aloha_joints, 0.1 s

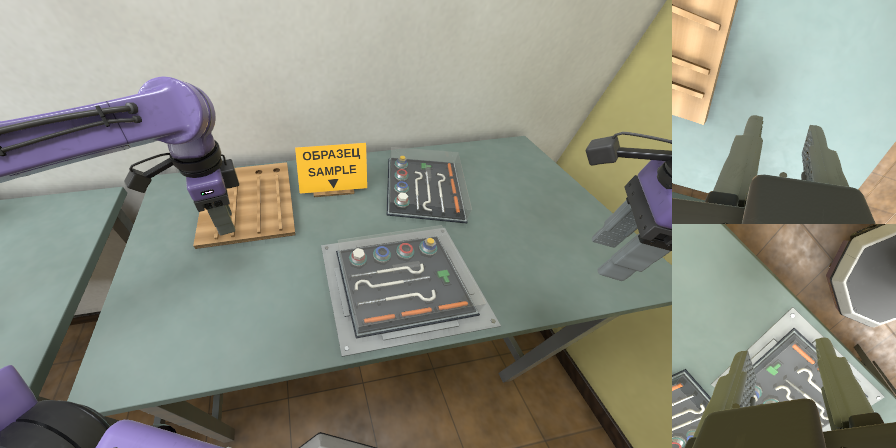R joints 151 60 49 108 80 119 -80, 440 -299 1110, 0 0 -100, -98 20 0, 50. L joints 150 62 40 114 -33 -104 17, 441 300 1036, 0 0 -100, -83 -56 0, 34. Torso joints 719. Base. Camera 127 17 1433, 65 15 -74, 22 -98 0
[2.614, 1.089, 0.704, 1.996, -0.575, -1.817, 0.290, 0.36, 2.635, 1.048, 0.853, 1.882, 1.389, 2.069, -1.393, 0.53, 0.719, 0.000, 0.000, 0.000]

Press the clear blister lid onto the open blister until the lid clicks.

done
